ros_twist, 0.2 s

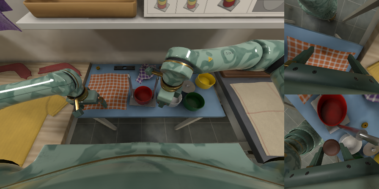R 346 -96 120, 1 0 -100, 92 -40 1, 51. L 345 249 46, -1 0 -100, -5 100 0, 110. Base. Camera 160 0 506, 48 0 -88, -1 -100 0

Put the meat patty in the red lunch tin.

right_twist: {linear: {x: -0.056, y: 0.174, z: -0.001}, angular: {x: 0.00, y: 0.00, z: 0.00}}
right_gripper: {position: 0.050}
left_twist: {linear: {x: 0.000, y: 0.000, z: 0.000}, angular: {x: 0.00, y: 0.00, z: 0.00}}
left_gripper: {position: 0.110}
cmd_vel: {linear: {x: 0.000, y: 0.000}, angular: {z: 0.00}}
